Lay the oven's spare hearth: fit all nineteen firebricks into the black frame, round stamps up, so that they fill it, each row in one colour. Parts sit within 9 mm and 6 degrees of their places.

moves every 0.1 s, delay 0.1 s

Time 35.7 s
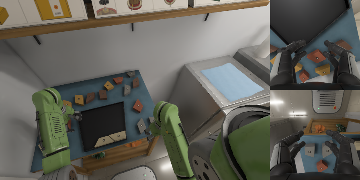C552 R532665301500600500404500473060t518462646i518538647m482538647r482462647e555625232 L413663316501600500466501406049t518532647i518467647m482467646r482532646e444618247

L455501467500516501500e493502490
L456502461500516501500e494504489
L460502457500515501500e496503487
L464501457499514501500e498503488
L474501463499511501500
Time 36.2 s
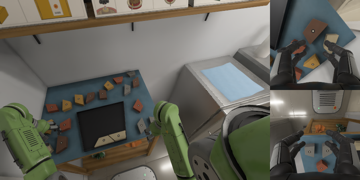C552 R532665301500600500404500473060t518462646i518538647m482538647r482462647e555625232 L390663297501600501441501420049t518532647i518467647m482467646r482532646e440617242

L483501473499507501500
L492501485499504501500
L497500494
L500500499
hold
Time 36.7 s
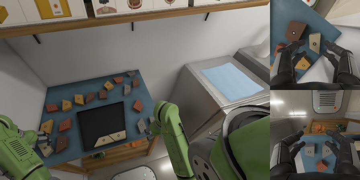C552 R532664302500600500404500473060t518462646i518538647m482538647r482462647e555625232 L383663287500600500433500426049t518533647i518467647m482467646r482532646e440617239

hold
hold
L501503499
L501509499
L501519500
L501526500t500497500i500503500m500503500r500498500
